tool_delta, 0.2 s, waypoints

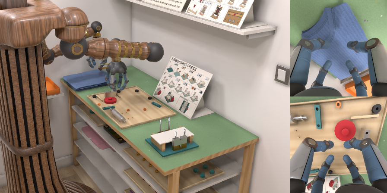R -175 918 2242, 0 100 -1, 33 1 94, 45, tips 0 -32 179, 33 1 178, 0 32 179, -33 0 179. L -340 895 2620, 0 100 0, 63 0 -78, 70, tips 0 45 179, 45 0 179, 0 -45 179, -45 0 179. Base. Camera 1030, 0 40 92, 100 -1 0

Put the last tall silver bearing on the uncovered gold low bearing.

R574560520499501493501t500501499i501500500m501500500r500500499 L500501499500500500499t500500500i500500500m500500500r500500500 B500500500
